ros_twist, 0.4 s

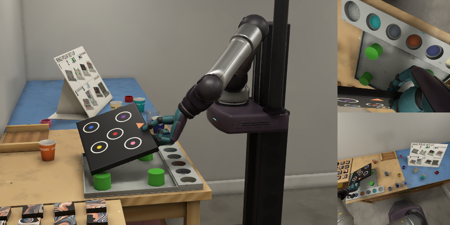R 479 443 969, 95 -26 -16, -16 0 -99, 8, tips 9 34 124, 24 55 124, 11 60 126, -11 42 56, -22 42 51. Base. Camera 686 1822 1399, -19 -95 -25, -98 19 1

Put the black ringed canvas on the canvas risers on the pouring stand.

twist: {linear: {x: -0.040, y: 0.050, z: -0.036}, angular: {x: 0.00, y: 0.01, z: 0.00}}
gripper: {position: 0.000}
thumb: {thumb_x: 0.007, thumb_y: 0.002, thumb_z: -0.001}
index: {index_x: 0.000, index_y: 0.000, index_z: 0.000}
middle: {middle_x: -0.001, middle_y: -0.003, middle_z: -0.003}
ring: {ring_x: 0.000, ring_y: 0.000, ring_z: 0.000}
little: {little_x: 0.000, little_y: 0.000, little_z: 0.000}
cmd_vel: {linear: {x: 0.000, y: 0.000}, angular: {z: 0.000}}
